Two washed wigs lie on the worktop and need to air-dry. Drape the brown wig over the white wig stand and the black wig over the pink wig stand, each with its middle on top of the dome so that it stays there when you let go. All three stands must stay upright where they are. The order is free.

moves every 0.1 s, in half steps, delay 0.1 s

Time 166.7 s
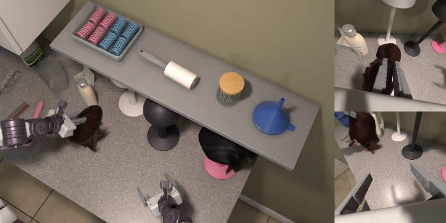C564 R481811332462562569588500548104e541763229 L414803396555567551568500426015e316763346

L491400521517496482500
L491400521517496480500e484492483
L489400519517496480500
L489400519519496483500
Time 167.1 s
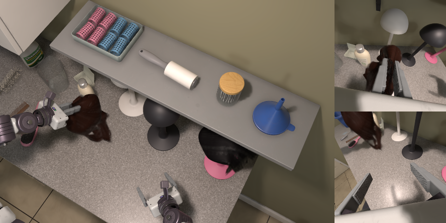C564 R481811332462562569588500548104e541763229 L412785401560555558569500428015e313763343

L489406517517496484500
L494436511512498488500
L497470504
hold
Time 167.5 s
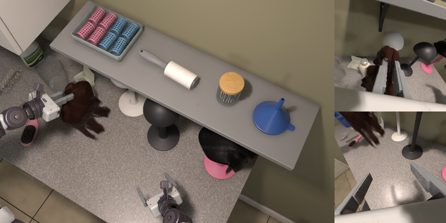C564 R481811332462562569588500548104e541763229 L410769404564542564571500429015e311761341

hold
hold
hold
hold
